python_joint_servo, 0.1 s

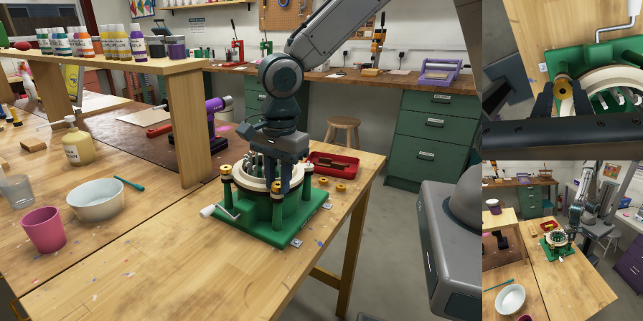R joints -1 20 24 114 -10 48 138, 472 154 999, 0 0 -100, 95 -31 0, 26. Torso joints 532. Camera 316 643 1312, 39 -80 -44, -91 -42 -4
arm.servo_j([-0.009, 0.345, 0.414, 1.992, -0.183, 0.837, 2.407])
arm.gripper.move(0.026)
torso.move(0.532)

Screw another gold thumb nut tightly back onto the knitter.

arm.servo_j([-0.038, 0.339, 0.380, 1.992, -0.167, 0.837, 2.742])
arm.gripper.move(0.000)
